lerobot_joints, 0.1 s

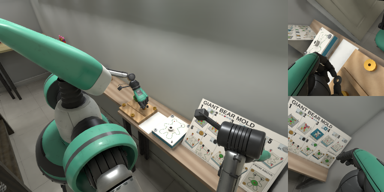R joints 2 66 46 128 79 -106 20, 338 -400 369, 0 0 -100, 100 0 0, 96, tips 15 -12 123, 21 106 124, 4 106 125, -13 107 122, -28 104 102. L joints 75 72 -93 101 118 -53 -85, 426 252 75, 17 -1 -98, 8 100 0, 7, tips 17 -31 106, 18 -61 109, 7 -43 69, -10 -41 61, -21 -40 55. Torso joints 347. Base. Camera -12 -479 810, 42 68 -60, 83 -55 -3
{"right_j1.pos": 1.8, "right_j2.pos": 65.9, "right_j3.pos": 46.2, "right_j4.pos": 127.9, "right_j5.pos": 78.5, "right_j6.pos": -106.3, "right_j7.pos": 20.0, "right_grip.pos": 100, "right_thumb_x.pos": 14.9, "right_thumb_y.pos": -12.0, "right_thumb_z.pos": 123.1, "right_index_x.pos": 21.1, "right_index_y.pos": 105.6, "right_index_z.pos": 124.2, "right_middle_x.pos": 3.9, "right_middle_y.pos": 106.3, "right_middle_z.pos": 125.3, "right_ring_x.pos": -12.5, "right_ring_y.pos": 106.7, "right_ring_z.pos": 121.6, "right_little_x.pos": -28.2, "right_little_y.pos": 104.4, "right_little_z.pos": 102.2, "left_j1.pos": 74.8, "left_j2.pos": 72.1, "left_j3.pos": -92.6, "left_j4.pos": 101.1, "left_j5.pos": 117.8, "left_j6.pos": -52.5, "left_j7.pos": -85.3, "left_grip.pos": 7, "left_thumb_x.pos": 17.4, "left_thumb_y.pos": -30.6, "left_thumb_z.pos": 106.3, "left_index_x.pos": 18.0, "left_index_y.pos": -61.2, "left_index_z.pos": 108.8, "left_middle_x.pos": 6.5, "left_middle_y.pos": -43.3, "left_middle_z.pos": 68.7, "left_ring_x.pos": -9.6, "left_ring_y.pos": -40.8, "left_ring_z.pos": 61.1, "left_little_x.pos": -21.2, "left_little_y.pos": -40.1, "left_little_z.pos": 55.4, "t1.pos": 346.7, "forward.pos": 0.0, "left.pos": 0.0, "turn_left.pos": 0.0}

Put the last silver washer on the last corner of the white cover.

{"right_j1.pos": 1.7, "right_j2.pos": 65.7, "right_j3.pos": 46.2, "right_j4.pos": 128.0, "right_j5.pos": 78.4, "right_j6.pos": -106.3, "right_j7.pos": 19.9, "right_grip.pos": 100, "right_thumb_x.pos": 14.9, "right_thumb_y.pos": -12.0, "right_thumb_z.pos": 123.1, "right_index_x.pos": 21.1, "right_index_y.pos": 105.6, "right_index_z.pos": 124.3, "right_middle_x.pos": 3.9, "right_middle_y.pos": 106.3, "right_middle_z.pos": 125.3, "right_ring_x.pos": -12.6, "right_ring_y.pos": 106.7, "right_ring_z.pos": 121.6, "right_little_x.pos": -28.2, "right_little_y.pos": 104.3, "right_little_z.pos": 102.2, "left_j1.pos": 75.9, "left_j2.pos": 67.2, "left_j3.pos": -94.1, "left_j4.pos": 105.1, "left_j5.pos": 112.1, "left_j6.pos": -48.1, "left_j7.pos": -75.4, "left_grip.pos": 3, "left_thumb_x.pos": 17.3, "left_thumb_y.pos": -32.1, "left_thumb_z.pos": 105.0, "left_index_x.pos": 17.9, "left_index_y.pos": -57.8, "left_index_z.pos": 107.2, "left_middle_x.pos": 6.5, "left_middle_y.pos": -43.3, "left_middle_z.pos": 69.2, "left_ring_x.pos": -9.8, "left_ring_y.pos": -40.4, "left_ring_z.pos": 61.3, "left_little_x.pos": -20.9, "left_little_y.pos": -40.1, "left_little_z.pos": 55.3, "t1.pos": 347.5, "forward.pos": 0.0, "left.pos": 0.0, "turn_left.pos": 0.0}
